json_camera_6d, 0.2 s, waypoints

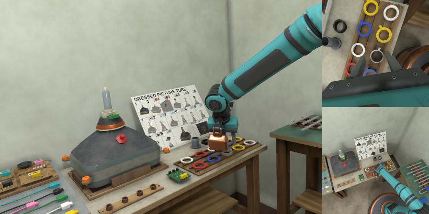R 269 143 1009, 27 79 55, 90 -1 -43, 57. Camera 433, -10 -97 -20
{"arm": {"position": [0.269, 0.143, 1.009], "rotation": [0.332, -0.616, 0.714, 0.905, -0.006, -0.426], "gripper": 0.057}}

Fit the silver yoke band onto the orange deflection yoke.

{"arm": {"position": [0.272, 0.153, 1.012], "rotation": [0.331, -0.616, 0.715, 0.905, -0.008, -0.426], "gripper": 0.057}}
